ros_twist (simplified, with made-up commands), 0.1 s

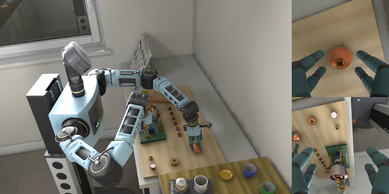R 349 -66 259, -3 34 -94, -100 -9 0, 99, tips 19 -58 131, 19 57 131, -19 58 131, -19 -58 131. L 596 41 65, 17 -2 -98, -9 -100 0, 60, tips 19 38 131, 19 -38 131, -19 -38 131, -19 38 131. Base. Camera 521 -1026 1110, -13 81 -57, 99 10 -8

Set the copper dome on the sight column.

right_twist: {linear: {x: 0.000, y: 0.000, z: 0.000}, angular: {x: 0.00, y: 0.00, z: 0.00}}
right_gripper: {position: 0.099}
right_thumb: {thumb_x: 0.000, thumb_y: 0.000, thumb_z: 0.000}
right_index: {index_x: 0.000, index_y: 0.000, index_z: 0.000}
right_middle: {middle_x: 0.000, middle_y: 0.000, middle_z: 0.000}
right_ring: {ring_x: 0.000, ring_y: 0.000, ring_z: 0.000}
left_twist: {linear: {x: -0.004, y: 0.000, z: -0.048}, angular: {x: 0.00, y: 0.00, z: 0.00}}
left_gripper: {position: 0.060}
left_thumb: {thumb_x: 0.000, thumb_y: 0.000, thumb_z: 0.000}
left_index: {index_x: 0.000, index_y: 0.000, index_z: 0.000}
left_middle: {middle_x: 0.000, middle_y: 0.000, middle_z: 0.000}
left_ring: {ring_x: 0.000, ring_y: 0.000, ring_z: 0.000}
cmd_vel: {linear: {x: 0.000, y: 0.000}, angular: {z: 0.00}}
